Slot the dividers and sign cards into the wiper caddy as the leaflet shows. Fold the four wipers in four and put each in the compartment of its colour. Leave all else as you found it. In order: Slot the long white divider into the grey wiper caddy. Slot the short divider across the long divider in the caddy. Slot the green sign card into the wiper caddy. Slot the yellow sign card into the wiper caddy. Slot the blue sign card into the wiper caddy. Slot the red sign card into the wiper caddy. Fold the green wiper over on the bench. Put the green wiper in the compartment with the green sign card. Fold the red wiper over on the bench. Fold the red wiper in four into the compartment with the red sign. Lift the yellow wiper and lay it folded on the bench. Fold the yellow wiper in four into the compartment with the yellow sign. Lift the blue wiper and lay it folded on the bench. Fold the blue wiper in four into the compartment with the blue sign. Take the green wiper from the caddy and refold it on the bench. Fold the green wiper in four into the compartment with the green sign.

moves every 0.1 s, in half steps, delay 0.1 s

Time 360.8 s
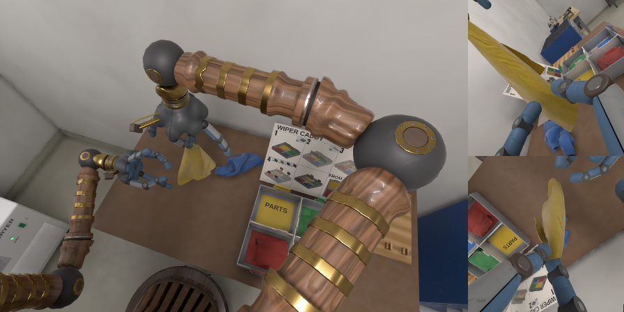C562 R473658342500600500515500599000t500496681i615500677m497511684r385500677e562582288 L443707342597500477477500403025t500522679i646500657m500478679r354500657e375710253

R499498496500430500500 L492498508500510500500
R501498496500430500500e500510502 L495498503500506500500
R501498496500428500500
R499498496500426500500e500510502 L500498498
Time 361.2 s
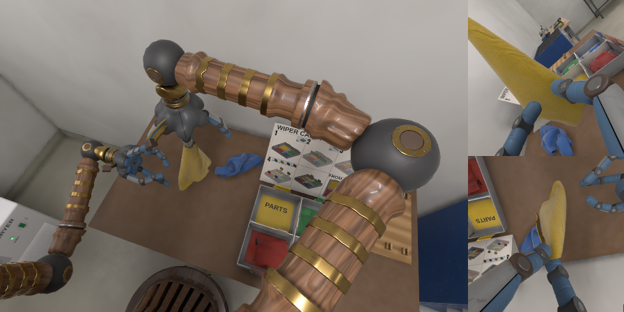C562 R473658342500600500461500592000t500496681i615500677m497512684r385500677e562584289 L441707344596500472472500404025t500522679i646500657m500478679r354500657e368709259

R499500496500426500500
R500498498500426500500
R500498498500426500500e500514502
R500500498500426500500
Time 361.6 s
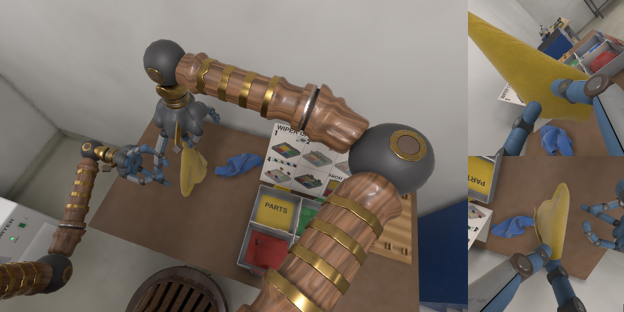C562 R473658342500600499417500555000t500497680i615500677m496512684r385500677e562587289 L442707344596500472472500404025t500522679i646500657m500478679r354500657e368709259

R500500498502426500500e499508502
R499498496502424500500
R499498496500424500500e499508502
R499498496500426500500
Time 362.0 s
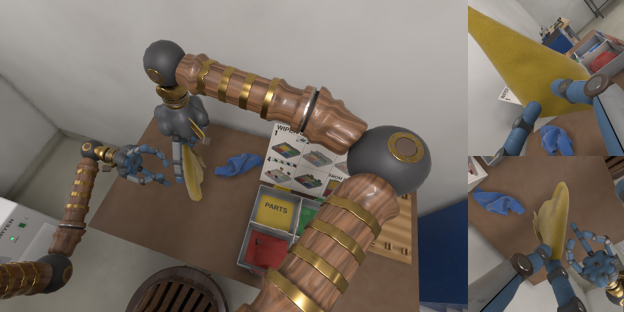C562 R473658342500600500400500499000t500497680i615500677m496512684r385500677e563589289 L442707344596500472472500404025t500522679i646500657m500478679r354500657e368709259

R500498498500426500500
R500498498500426500500e499510502
R500500498500428500500
R499500496502430500500e497504503
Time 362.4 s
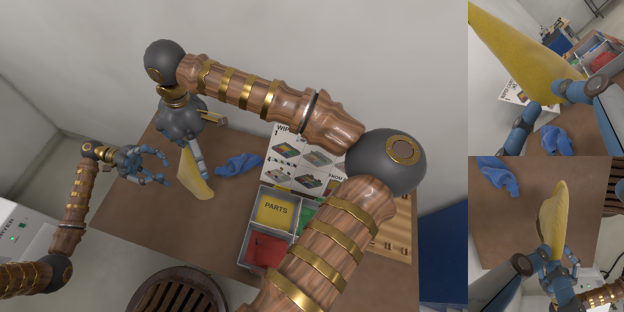C562 R473658342500600499417499445000t500497680i615500677m496512684r385500677e562591289 L442707344596500472472500404025t500522679i646500657m500478679r354500657e368709259

R499498496502430500500
R499498496500430500500
R500500498500432500500e499510502
R500498498500436500500
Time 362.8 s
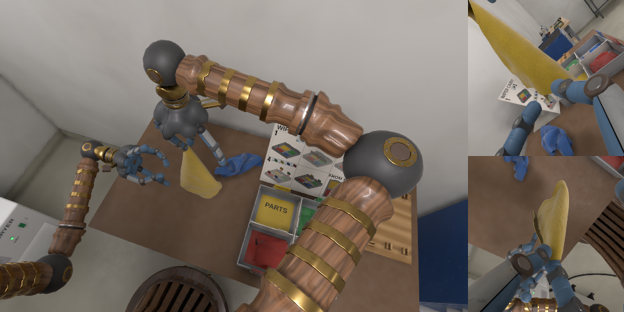C562 R473658342500600500457500410000t500497680i615500677m495512684r385500677e562592289 L442707344596500472472500404025t500522679i646500657m500478679r354500657e368709259

R499498496500438500500e497504503
R499498496500438500500
R500498498502440500500
R500498498502442500500e502506500
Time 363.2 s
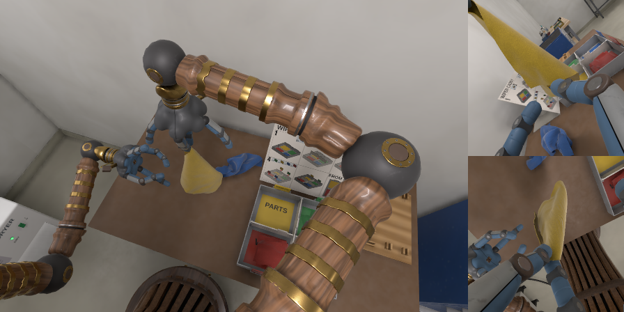C562 R473658342500600500504500400000t500497680i615500677m495512684r385500677e562593290 L442707344596500472472500404025t500522679i646500657m500478679r354500657e368709259

R499498496500444500500
R499498496500446500500
R500500498500450500500e497504503
R500500498500452500500
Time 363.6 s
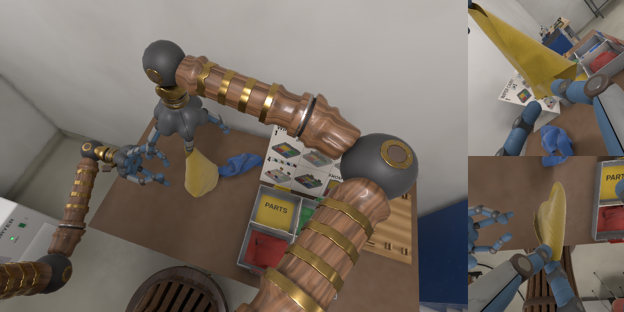C562 R473658342500600500545500411000t500498680i615500677m494512684r385500677e562594290 L442707344596500472472500404025t500522679i646500657m500478679r354500657e368709259

R500498498500454500500
R499498496500460500500
R499498496500476500500e500498500
hold
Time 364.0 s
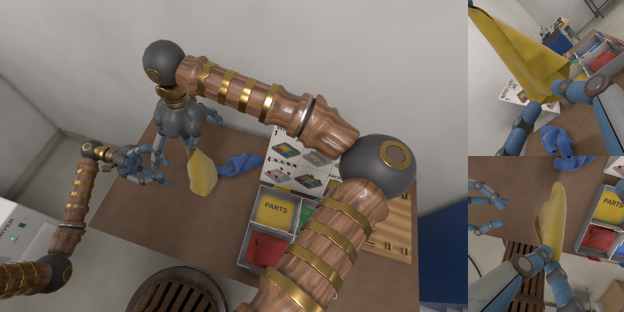C562 R473658342500600500569500427000t500498680i615500677m494512684r385500677e562595290 L442707344596500472472500404025t500522679i646500657m500478679r354500657e368709259

hold
hold
R500500498500500500500
hold
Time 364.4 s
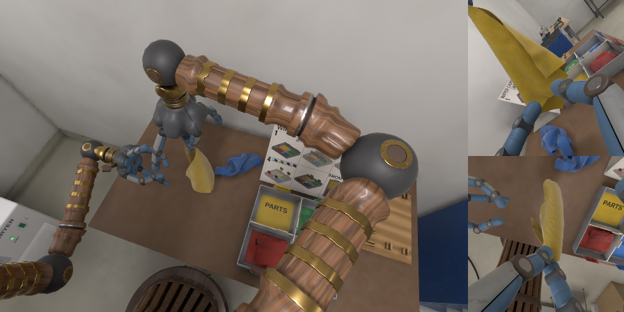C562 R473658342500600500569500427000t500500679i615500677m491511683r385500677e562594290 L442707344596500472472500404025t500522679i646500657m500478679r354500657e368710259

Rt500529479 L501498496
L503498495
hold
hold
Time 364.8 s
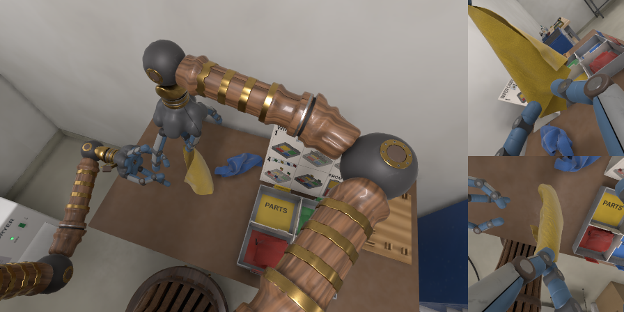C562 R473658342500600500569500427000t500503678i615500677m489510683r385500677e562594290 L442707344596500472472500404025t500522679i646500657m500478679r354500657e369710259

hold
hold
R499498496
hold
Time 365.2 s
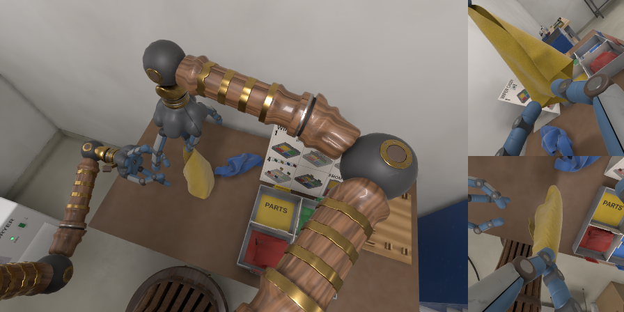C562 R473658342500600500569500427000t500503678i615500677m489510683r385500677e562594290 L442707344596500472472500404025t500522679i646500657m500478679r354500657e368710259

hold
hold
hold
hold
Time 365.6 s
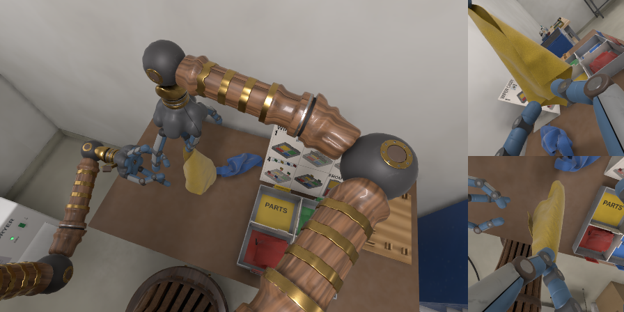C562 R473658342500600500569500427000t500503678i615500677m489510683r385500677e562594290 L442707344596500472472500404025t500522679i646500657m500478679r354500657e368710259

hold
hold
hold
hold
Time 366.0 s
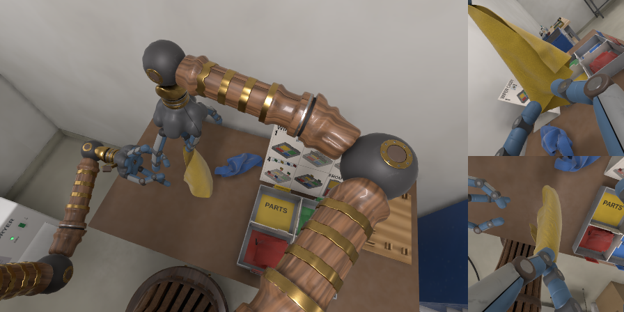C562 R473658342500600500569500427000t500503678i615500677m489510683r385500677e562594290 L442707344596500472472500404025t500522679i646500657m500478679r354500657e368710259

hold
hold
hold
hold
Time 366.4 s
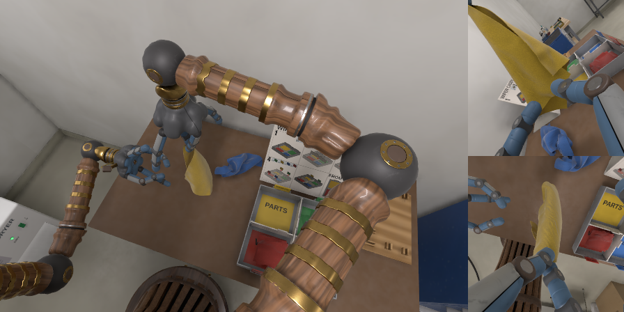C562 R473658342500600500569500427000t500503678i615500677m489510683r385500677e562594290 L442707344596500472472500404025t500522679i646500657m500478679r354500657e368710259

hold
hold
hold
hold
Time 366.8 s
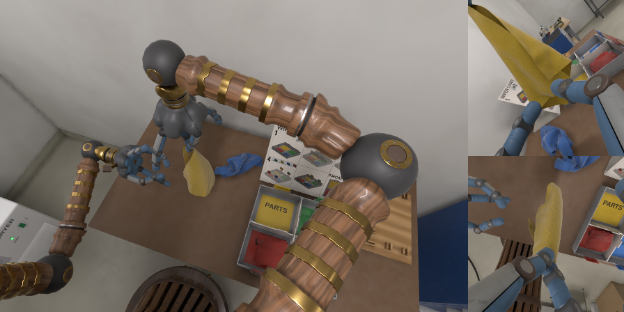C562 R473658342500600500569500427000t500503678i615500677m489510683r385500677e562594290 L442707344596500472472500404025t500522679i646500657m500478679r354500657e368710259

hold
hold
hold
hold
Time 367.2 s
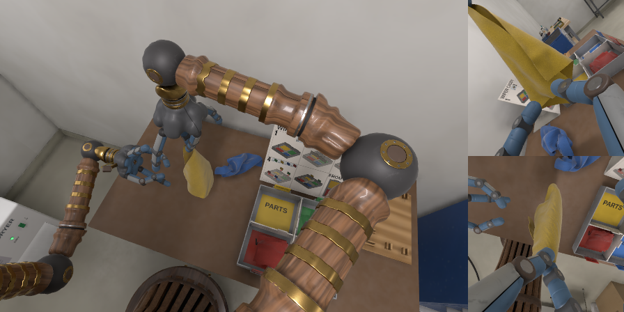C562 R473658342500600500569500427000t500503678i615500677m489510683r385500677e562594290 L442707344596500472472500404025t500522679i646500657m500478679r354500657e368710259

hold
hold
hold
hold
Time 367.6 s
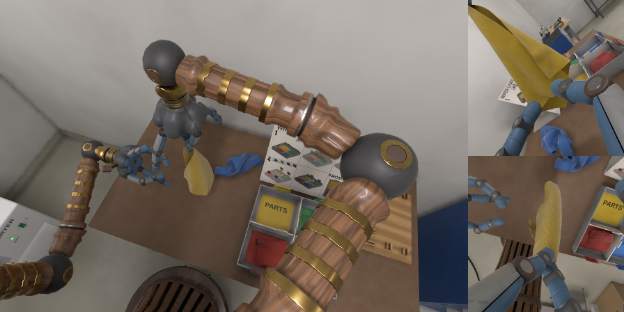C562 R473658342500600500569500427000t500503678i615500677m489510683r385500677e562594290 L442707344596500472472500404025t500522679i646500657m500478679r354500657e368710259

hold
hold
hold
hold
